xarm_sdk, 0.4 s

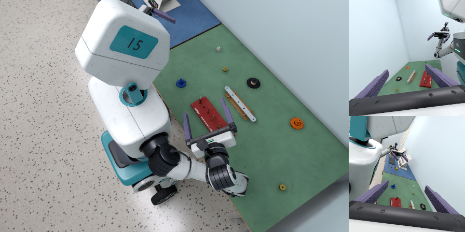R 255 -175 357, 38 88 -29, 90 -28 34, 128. L 350 284 301, 44 -89 -7, -90 -44 -8, 128. Base. Camera 24 -453 1056, 17 40 -90, 86 -51 -7
right.set_servo_cartesian([254.9, -175.3, 356.7, 130.1, -63.3, 119.4])
right.set_gripper_position(850)
left.set_servo_cartesian([350.0, 284.0, 300.9, -131.2, -83.8, -112.6])
left.set_gripper_position(850)
base.move(0.0, 0.0, 0.0)

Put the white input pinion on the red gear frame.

right.set_servo_cartesian([255.3, -174.2, 356.8, 130.2, -63.3, 119.4])
left.set_servo_cartesian([349.6, 285.4, 300.9, -130.6, -83.8, -112.9])
base.move(0.0, 0.0, -3.9)
